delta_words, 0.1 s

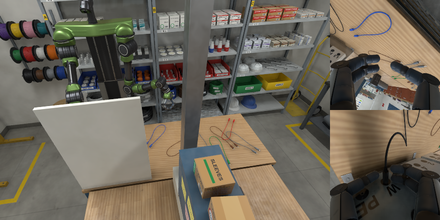R -488 1000 704, 57 82 -1, 80 -56 21, 22, tips 0 -20 130, 12 19 130, -12 19 131. L -1 946 1186, 1 81 -58, 77 36 52, 21, tips 0 20 129, 12 -18 131, -12 -18 131. Base. Camera 1113, -2 63 78, 100 3 0

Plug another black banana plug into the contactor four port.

R left 3 up 3 away 17t500500499i500500500m500500500 L left 16 up 8 near 24 tipnear 13 ccw 17 tipleft 13 open 1t500500500i500500500m500500500 B500500500
